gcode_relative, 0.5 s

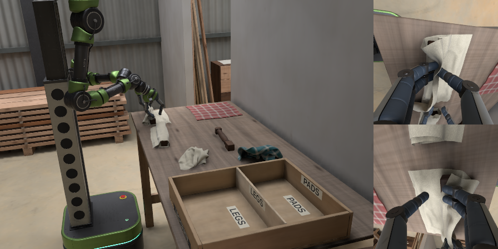R 390 -89 54, 21 5 -98, -98 5 -21, 26, tips 0 -22 146, 12 21 146, -12 21 147. L 371 77 54, 26 -11 -96, 97 -1 26, 0, tips 0 9 143, 12 -4 145, -12 -3 146. Base. Camera 104 -1969 685, 23 91 -35, 97 -26 -4

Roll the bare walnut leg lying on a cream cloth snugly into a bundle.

T1 G91 G1 X5.0 Y-0.2 Z0.2 A0.0 B0.0 C0.0 S26.5
T1 M100 (index) 0.0 0.3 1.1
